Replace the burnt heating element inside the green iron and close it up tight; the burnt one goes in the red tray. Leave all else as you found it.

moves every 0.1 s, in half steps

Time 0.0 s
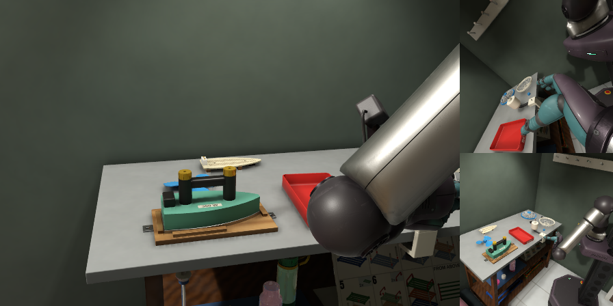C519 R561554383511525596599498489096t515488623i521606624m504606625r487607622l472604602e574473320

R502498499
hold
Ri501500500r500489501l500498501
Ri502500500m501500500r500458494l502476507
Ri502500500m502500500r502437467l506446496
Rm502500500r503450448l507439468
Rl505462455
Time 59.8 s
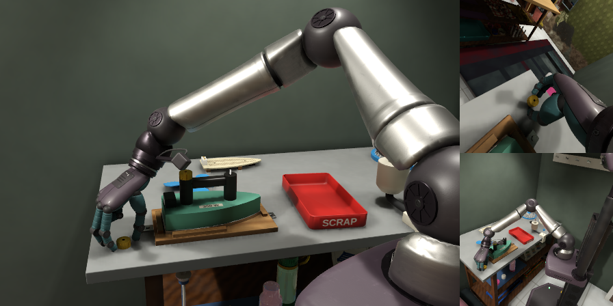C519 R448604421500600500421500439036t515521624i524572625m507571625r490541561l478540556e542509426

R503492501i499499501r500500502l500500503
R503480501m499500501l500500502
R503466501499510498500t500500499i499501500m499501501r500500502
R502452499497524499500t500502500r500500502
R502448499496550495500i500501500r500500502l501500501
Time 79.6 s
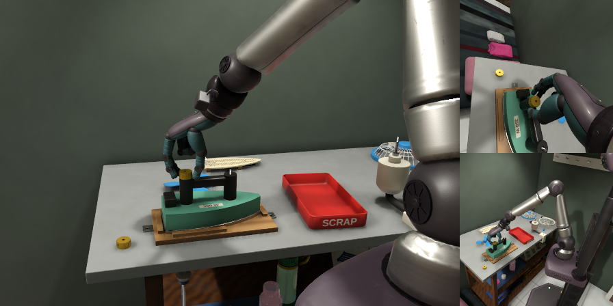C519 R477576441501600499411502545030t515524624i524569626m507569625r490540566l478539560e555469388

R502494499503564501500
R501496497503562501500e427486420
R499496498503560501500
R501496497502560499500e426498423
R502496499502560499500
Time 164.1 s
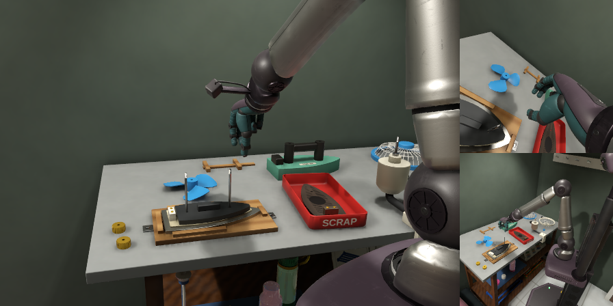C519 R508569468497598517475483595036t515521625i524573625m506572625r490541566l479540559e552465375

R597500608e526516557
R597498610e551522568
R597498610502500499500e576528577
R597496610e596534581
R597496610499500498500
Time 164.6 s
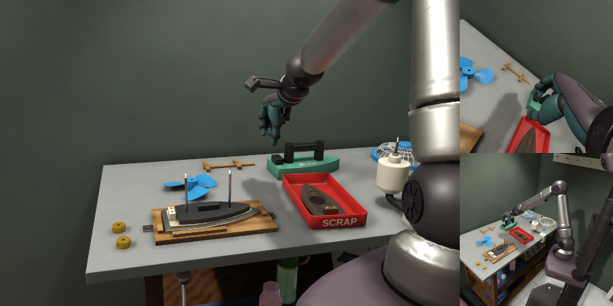C519 R526570490498598518475482595036t515521625i524573625m506572625r490541566l479540559e563470389

R597496610
R597496610497500497500
R597496608493500498500
R594496607487500498500
R587506597483500499500
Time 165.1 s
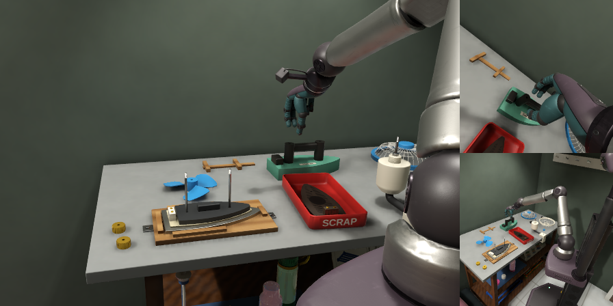C519 R546569513500599513475488596036t515521625i524573625m506572625r490541566l479540559e587484405

R571518579481500500500
R551532555481500500500e539584557
R529538533483500499500
R515534514487500500500
R504520505
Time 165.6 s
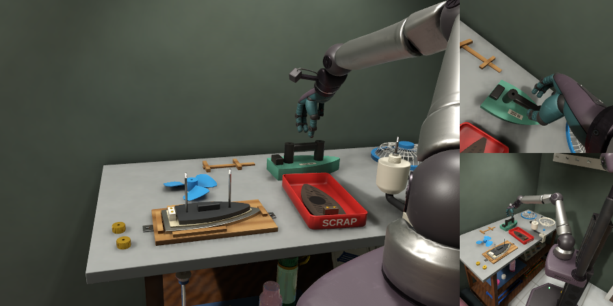C519 R554576522500600500475500597036t515521625i524573625m506572625r490541566l479540559e595500416

hold
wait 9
R499496496
hold
hold
R499498496
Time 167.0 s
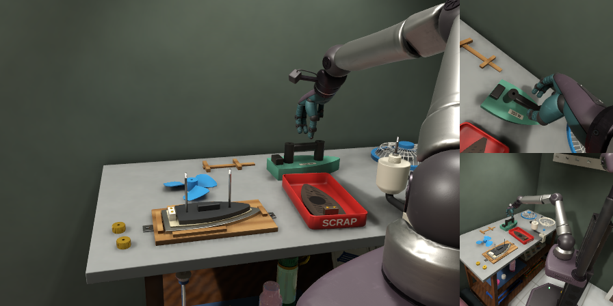C519 R554576522500600500475500597036t515521625i524573625m506572625r490541566l479540559e595500416

hold
hold
R497512499
R496526501500498500500
R494544502
R497550503t500507500i500496500m500495500
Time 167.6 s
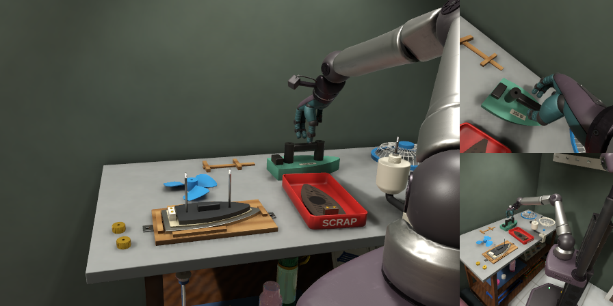C519 R554581522500600500474500597036t515521625i524572625m506572625r490541566l479540559e595502418

R498544501
R497536499t500506500i500496500m500495500
Rt500505500i500496500m500495500
R499510498t500505500i500496500m500495500
Ri500496500m500495500
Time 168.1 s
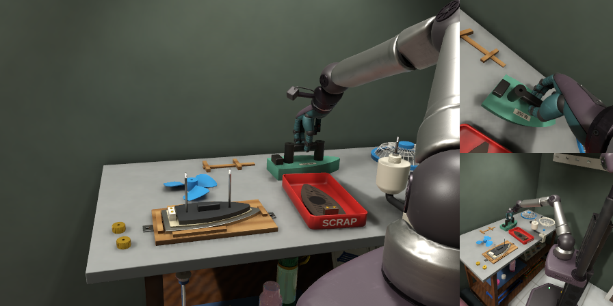C519 R553587523500600500474500597020t515530625i524566625m506565626r490541566l479540559e594504420

Rt500500499i500496500m500500499
Ri500496500m500500499
Rt500511497i499497499m500494498r500500499
Rt502521494i499493498m500489497r500500497l500500497
Rt503528490i498489496m499487495
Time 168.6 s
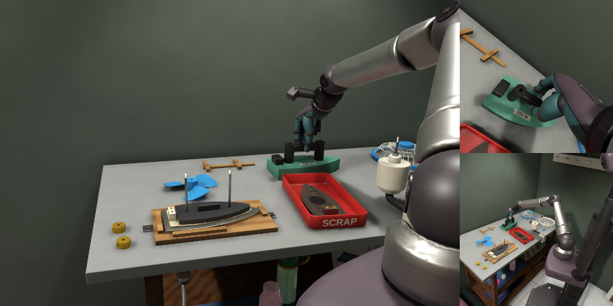C519 R553587523500600500474500597017t515532624i524564625m506564626r490541564l479540558e594505420

Rr500500497l501500497
Rt502525490m499487494r500500497l501501498
R499488498l501501498
R499472496r500500497l500500498
R499444498l500500498
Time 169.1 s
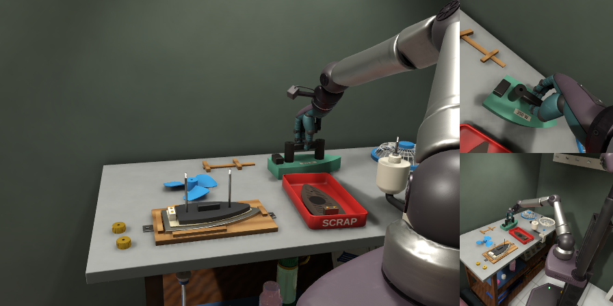C519 R553585523500600500474500597016t515532624i523564625m506563625r490540560l479540554e594504419

R499410498t502525491r500501497l500500498
R496384495e501468477
R492366488r500501497l500501498
R479366473
R462380451
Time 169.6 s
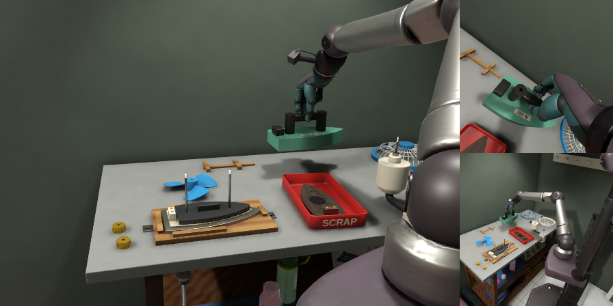C519 R552562521500600500474500597016t515532624i523564625m506563625r490542557l478541551e594497414

R442410428r500501499
R425442406498500501500
R412470391e472430436
R405486385e467434433
R404494381e460438433
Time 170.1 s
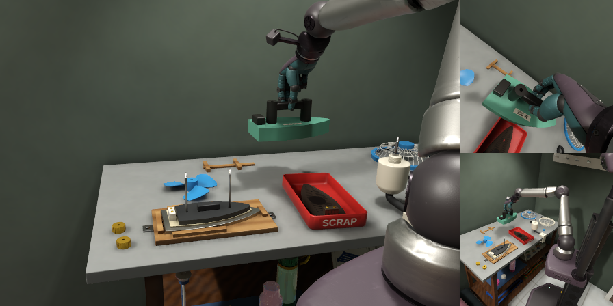C519 R535553501500600500474500597016t515532624i523564625m506563625r490542556l478541551e588482402

R405496383e454442433
R404496381e450446434
R405496383e448452434
R405498383e447456437
R407498382e447462439
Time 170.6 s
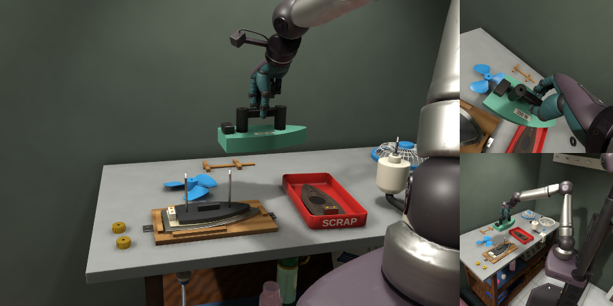C519 R516553478500600500474500597016t515532624i523564625m506563625r490542556l478541551e578471388

R407498382e450468440
R405496383e453472443
R407496384e457478449
R408496386e461482456
R418500398e466488466
